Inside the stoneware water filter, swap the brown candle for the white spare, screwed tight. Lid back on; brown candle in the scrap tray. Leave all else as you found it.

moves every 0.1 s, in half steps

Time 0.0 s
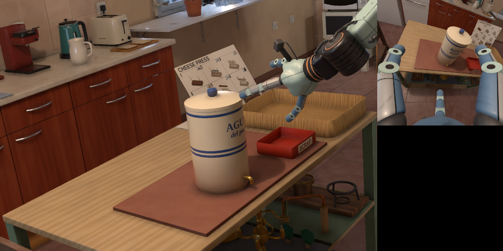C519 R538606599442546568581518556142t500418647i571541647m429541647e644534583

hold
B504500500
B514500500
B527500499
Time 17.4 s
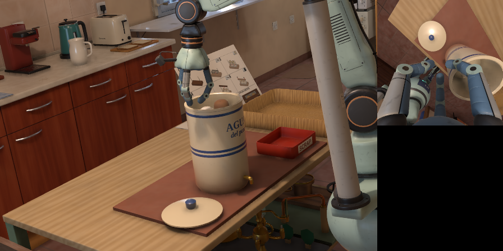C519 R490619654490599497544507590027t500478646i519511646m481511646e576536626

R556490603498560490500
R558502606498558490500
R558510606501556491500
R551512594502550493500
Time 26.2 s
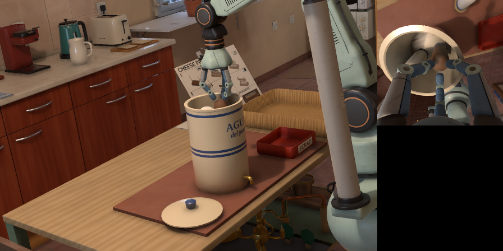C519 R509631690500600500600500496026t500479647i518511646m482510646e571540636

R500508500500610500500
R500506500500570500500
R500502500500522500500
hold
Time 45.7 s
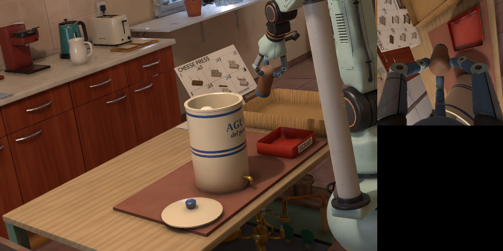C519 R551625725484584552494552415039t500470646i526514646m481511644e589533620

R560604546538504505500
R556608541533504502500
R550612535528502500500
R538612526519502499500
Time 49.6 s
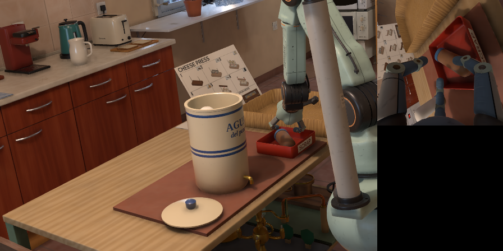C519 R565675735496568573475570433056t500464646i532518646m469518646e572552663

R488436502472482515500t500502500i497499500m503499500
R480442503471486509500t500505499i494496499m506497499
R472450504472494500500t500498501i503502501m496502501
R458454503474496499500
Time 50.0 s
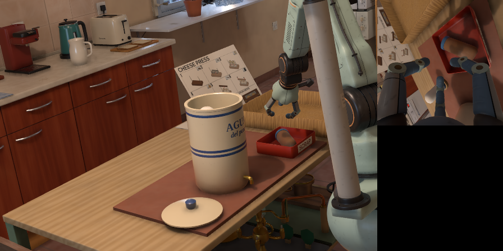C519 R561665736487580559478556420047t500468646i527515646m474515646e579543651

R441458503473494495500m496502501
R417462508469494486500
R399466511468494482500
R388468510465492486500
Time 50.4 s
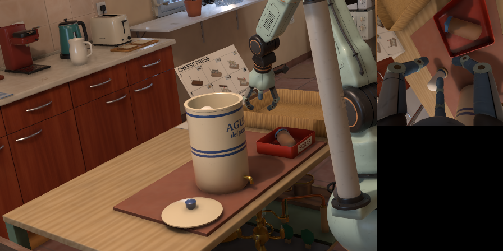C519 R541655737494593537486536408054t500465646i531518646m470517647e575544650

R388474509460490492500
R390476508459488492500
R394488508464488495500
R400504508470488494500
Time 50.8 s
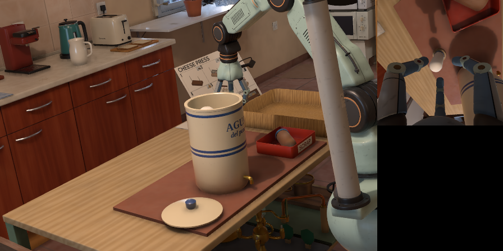C519 R517652738498600509496509400054t500465646i531518646m470517647e563555662

R421518506479490495500
R446522504487494499500
R468516501494496500500
R488506502
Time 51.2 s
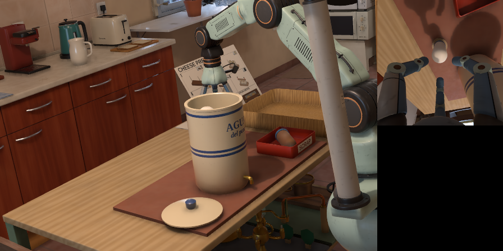C519 R507656738500600500501500400054t500465646i531518646m470517647e554566670

R498500501500500500500
hold
hold
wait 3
R496522501
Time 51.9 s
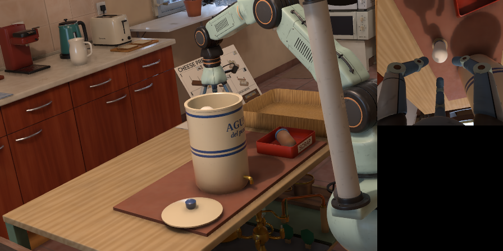C519 R507655738500600500500500400054t500465646i531518646m470517647e554567670

R494546500
R494558500
R496556500
R497548499
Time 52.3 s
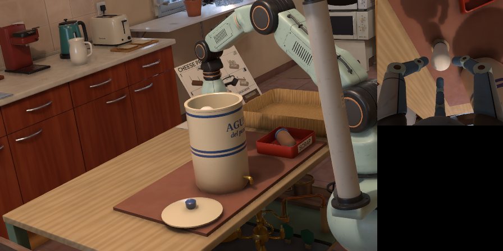C519 R505668738500600500500500400054t500465646i531518646m470517647e552571673

R500536500
R500520500
hold
hold
Rt500505500i496498500m504498500
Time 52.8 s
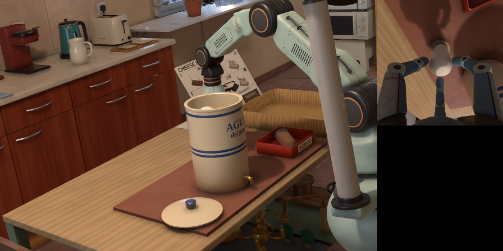C519 R505672738500600500500500400054t500465646i531518646m470517647e551573674

hold
Ri496498500m504498500
Rt500499500i501500500m504498500
Rt500499500m504498500
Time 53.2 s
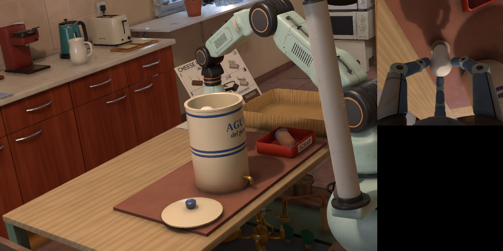C519 R505671738500600500500500400047t500468647i529517647m474515647e551573673

Rm504498500
Rm504497500
Rm504497500
Rm502499500
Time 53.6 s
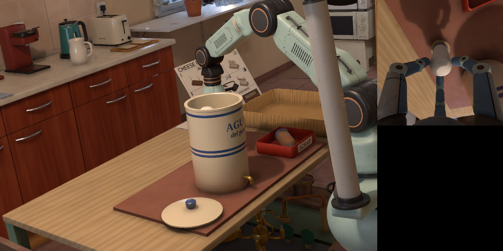C519 R505671738500600500500500400045t500468647i530517647m478512647e551573673

Rt500508498i490494497m509495496
Rt500517494i479488492m519489490
Rt500522491i472484487m526485484
Ri474485487
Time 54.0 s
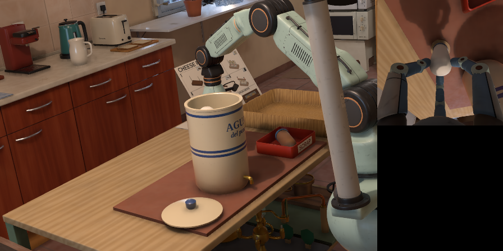C519 R505672738500600500500500400040t500471646i527516646m480511646e551573674

hold
Ri476485488m524487486
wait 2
R500484500
R500468500
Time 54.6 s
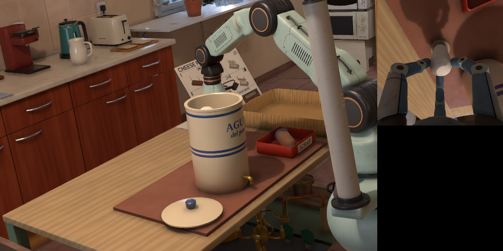C519 R505670738500600500500500400039t500471646i526516646m480511646e551572673

R502454499
R501446497
R500432494
R499422487
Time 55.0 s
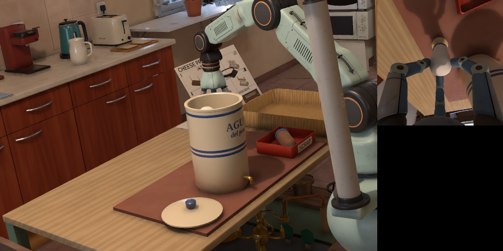C519 R505656737500600500500500400039t500471646i526516646m480511646e553568670

R500404483
R499394481500498500500
R501388480500496500500
R501388480
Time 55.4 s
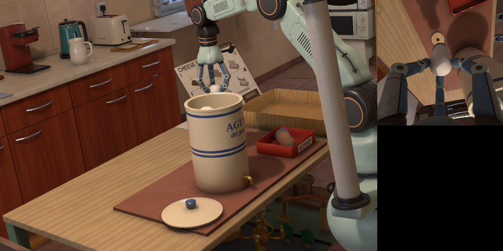C519 R505634733500600501502501400039t500471646i526516646m480511646e557560664

R500390478499498498500
R498388479
R498390477500496500500i476484487m524488486
R500394472
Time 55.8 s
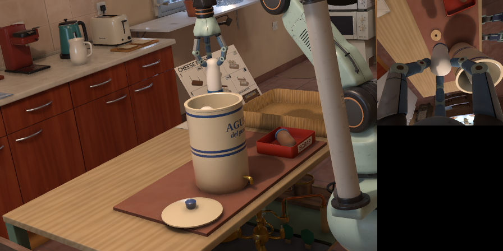C519 R505609728500600501504501400039t500471646i527516646m480511646e559556660

R503404452500494500500
R503422430497490499500
R504450409497488499500
R506480397500486500500
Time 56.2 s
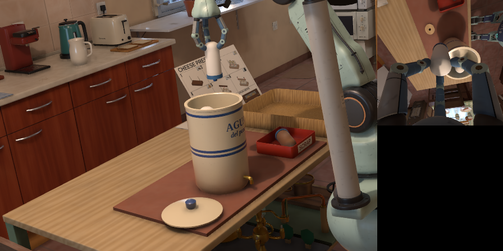C519 R506595712500600501511501401039t500471646i527516646m480511646e563548650

R507496395500484500500
R507504401498484501500
R504508421498486501500
R504506443498490501500
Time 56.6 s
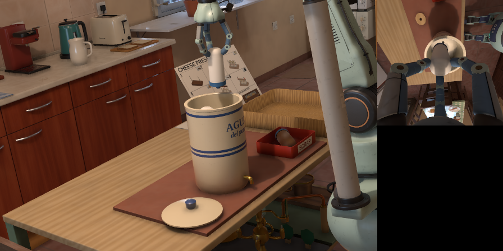C519 R508597692500600501522501403039t500471646i527516646m480511646e573539636

R502502467498494501500
R500500483498496501500
hold
R499498498
hold
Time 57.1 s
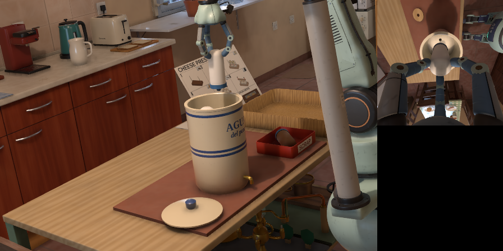C519 R508597689499600500525500403039t500471646i527516646m480511646e575538633

hold
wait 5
R503522501501500497500
R501546502
R499564503501500497500
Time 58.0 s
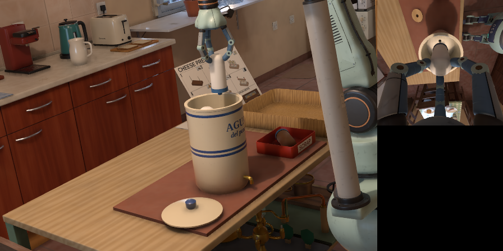C519 R508602689501600500525500403039t500471646i527516646m480511646e575538633

R501574502
R501580502502500499500
R501578502
R500572500
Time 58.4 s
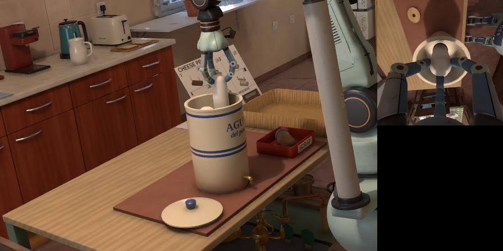C519 R508619689501600501525501403039t500471646i527515646m480511646e573539635

R500566500
R500548500
R502532499
R502516499
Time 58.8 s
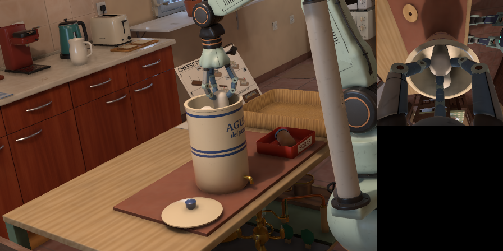C519 R508630689501600501525501403039t500471646i527515646m480511646e571540636

hold
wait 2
R500500500
R500504500i476483487m524489487
R500506500
